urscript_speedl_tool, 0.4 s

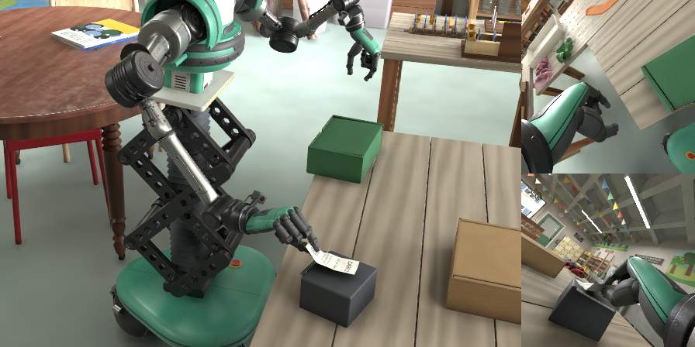R 126 803 1170, 70 51 -49, 44 -86 -28, 0, tips 15 41 123, 20 50 125, 6 44 65, -10 40 58, -21 40 53. L 315 736 1991, -21 98 7, -94 -22 26, 21, tips 15 -21 124, 15 -72 126, 6 -43 74, -10 -40 66, -21 -39 59. Base. Camera 1710, 1 48 88, 100 -3 0

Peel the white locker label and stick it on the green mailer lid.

speedl(in_tool([-0.001, 0.035, -0.005, 0.00, 0.00, 0.00]), a=5) # right
rq_move(255) # right
set_thumb([0.005, 0.002, 0.001]) # right
set_index([0.000, 0.000, 0.000]) # right
set_middle([0.000, 0.003, -0.002]) # right
set_ring([-0.002, 0.002, -0.002]) # right
set_little([0.000, 0.001, -0.003]) # right
speedl(in_tool([0.000, 0.000, 0.000, 0.00, 0.00, 0.00]), a=5) # left
rq_move(199) # left
set_thumb([0.000, 0.000, 0.000]) # left
set_index([0.000, 0.000, 0.000]) # left
set_middle([0.000, 0.000, 0.000]) # left
set_ring([0.000, 0.000, 0.000]) # left
set_little([0.000, 0.000, 0.000]) # left
set_base([0.000, 0.000, 0.000])
